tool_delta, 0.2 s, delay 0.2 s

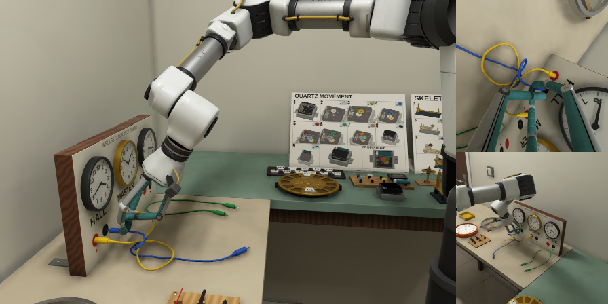R -215 373 716, -53 85 7, -84 -53 11, 15, tips 0 28 181, 6 3 199, -6 2 199. Camera 433, 0 27 96, 100 0 0

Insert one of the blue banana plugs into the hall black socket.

R500509504500500500517t500500500i474496489m526497489
